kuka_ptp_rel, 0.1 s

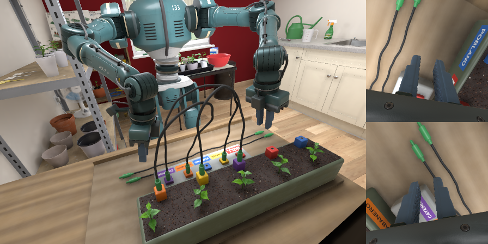R joints 85 17 -110 56 92 -79 -36, 575 -176 111, -4 -17 -98, -97 23 0, 20. L joints 88 23 -110 58 94 -79 -37, 581 220 132, -5 15 -99, 95 30 0, 20. Torso joints 510. Base. Camera 984 -129 440, -84 17 -51, 24 97 -9

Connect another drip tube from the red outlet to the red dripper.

R: PTP_REL {A1 -0.39, A2 -2.34, A3 -1.88, A4 -1.29, A5 -2.18, A6 -1.41, A7 -1.62}
L: PTP_REL {A1 -0.28, A2 -0.89, A3 -2.19, A4 1.26, A5 -2.46, A6 -1.43, A7 1.16}
